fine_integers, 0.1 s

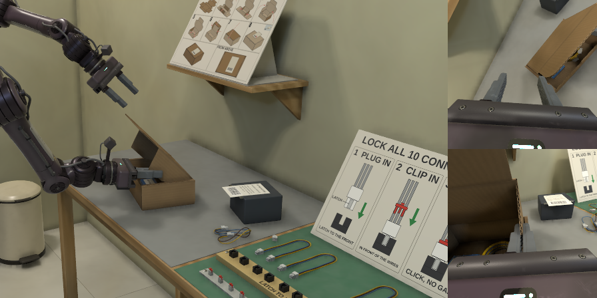R 581 -104 905, 99 -2 -13, -2 -100 -2, 2. L 557 136 1074, 68 -22 -70, -68 -56 -48, 55. Base. Camera 180 -1549 1452, 37 88 -30, 93 -38 3
58062,-10368,90477,-23560,445,-20736,218,55744,13597,107408,-23819,13846,-11235,5485,0,0,0

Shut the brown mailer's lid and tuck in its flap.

58067,-10444,90464,-23501,501,-20728,0,57088,10185,108030,-23087,16125,-8739,5485,1,0,2
